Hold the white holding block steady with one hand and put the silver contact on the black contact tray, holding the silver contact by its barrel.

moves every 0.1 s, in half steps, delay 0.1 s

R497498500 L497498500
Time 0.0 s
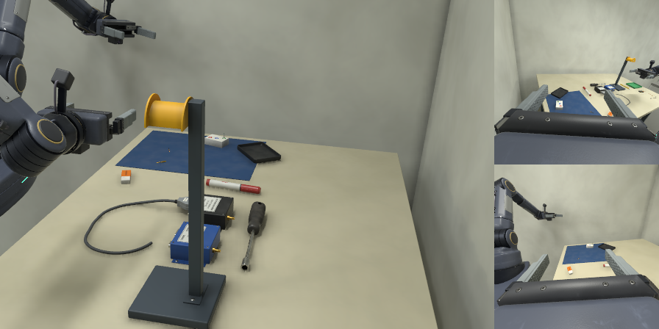C523 R436574484516507598599501484110e374513432 L423566642578507438438490422110e350516621

R501500510 L504500496501500501500
R507504526496502501500 L512504492504502502500
R515510546493504501500 L523510487507504505500
R521512565491506502497 L533516486511506506491
R526516579490506504500 L543520482514506509500
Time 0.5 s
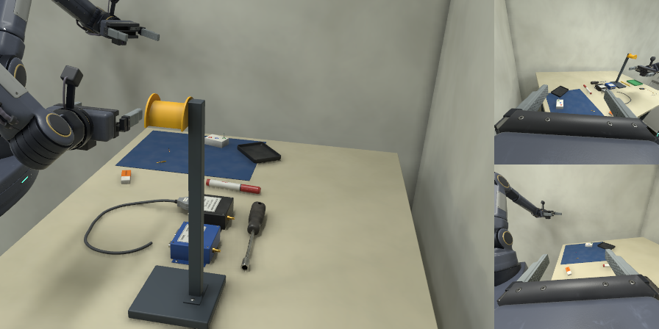C523 R438575489517510598598502483110e375512434 L426567641577510437438491422110e351516621

R528520585487506504496 L546524483515506511481
R528522588487506504500 L548526481515508511500
R529522592486508505497 L548528481515508511471
R529524589486508505500 L546528483515506511500
R528524591487508504496 L545530481515506511487
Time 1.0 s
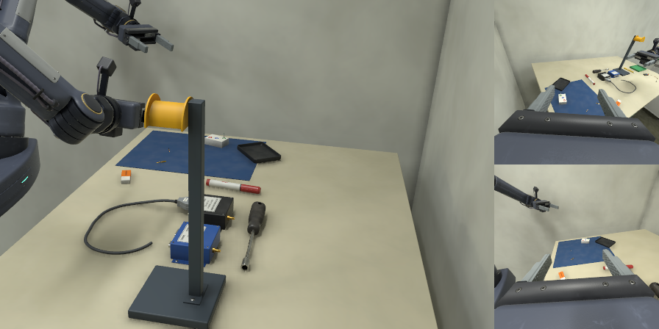C523 R446581512522521595597503477100e380512442 L439574637571525434433494426084e356518623

R529526589487508504500 L546530483517506509500
R528526588487508504497 L545530484515506511490
R528526588487508504500 L543530482515506511500
R528528588487508504497e533514564 L543532482515508511490
R529530589487508504500 L543534482517508509500
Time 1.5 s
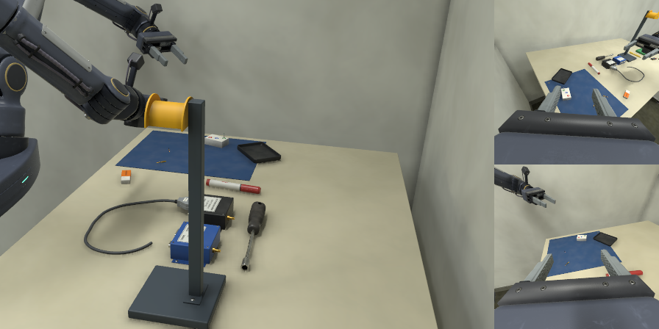C523 R454589539527534590595503470090e389514454 L453583632563542434428497430054e363521625

R529530587487508504496 L542534484515506511490
R529530587487508504500 L543534482515506511500
R529532589487508504497 L543534482517508509490
R528534585487506504500 L541536482515506511500
R529536587487506504497 L541536482515506511493
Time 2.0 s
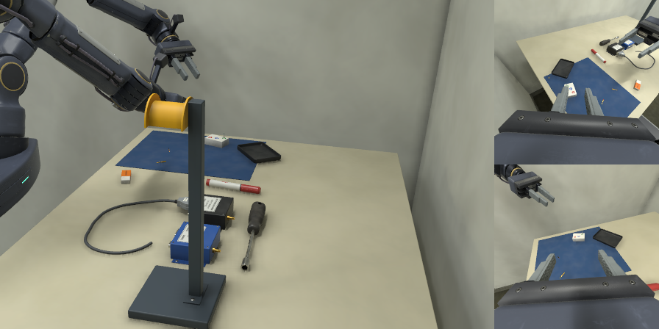C523 R462598562531546583593503464083e397520472 L464593628553556437424500435031e372525627

R530536584487508504500 L541536482515508511500
R530536584487508504500 L538538482517508509500
R528540582487508504500 L536538481517506509500
R530544581487508504500 L536538481515506511500
R530546578487508504500 L536540481515506511500
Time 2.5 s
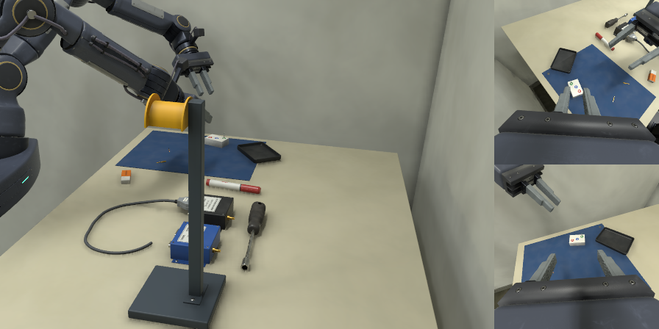C523 R470608585533557575591502458080e399530497 L475604624543569442420500440024e384531626

R529550577487508504500 L534542481515508511500
R526550568489506502500 L528540480514506509500
R524548559491506502500 L521538481512506508500
R519542545493504501500 L515530484510504505500
R510532529 L508522488
